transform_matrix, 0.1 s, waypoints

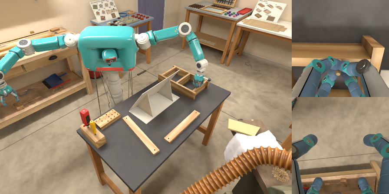R 394 -681 154, -2 -1 -100, -12 -99 1, 92, tips 0 -53 124, 53 0 123, 0 52 123, -53 0 123. L 171 728 103, -1 3 -100, 100 1 -1, 1, tips 0 4 120, 6 0 121, 0 -11 123, -7 0 122. Base. Camera 1399 273 1033, -76 1 -65, 1 100 1
right matrix: 0.993 -0.119 -0.020 0.394 -0.120 -0.993 -0.011 -0.681 -0.019 0.014 -1.000 0.154; gripper: 0.092; thumb: 0.000 -0.053 0.124; index: 0.053 0.000 0.123; middle: 0.000 0.052 0.123; ring: -0.053 0.000 0.123
left matrix: -0.005 1.000 -0.008 0.171 0.999 0.005 0.033 0.728 0.034 -0.008 -0.999 0.103; gripper: 0.001; thumb: 0.000 0.004 0.120; index: 0.006 0.000 0.121; middle: 0.000 -0.011 0.123; ring: -0.007 0.000 0.122
base: 0.000 0.000 0.000

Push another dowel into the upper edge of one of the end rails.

right matrix: 0.994 -0.111 -0.017 0.394 -0.112 -0.994 -0.013 -0.681 -0.015 0.015 -1.000 0.154
left matrix: -0.005 1.000 -0.008 0.172 0.999 0.005 0.034 0.728 0.034 -0.008 -0.999 0.101; gripper: 0.000; thumb: 0.001 -0.019 0.100; index: -0.030 -0.002 0.084; middle: 0.001 0.029 0.082; ring: 0.029 -0.002 0.086
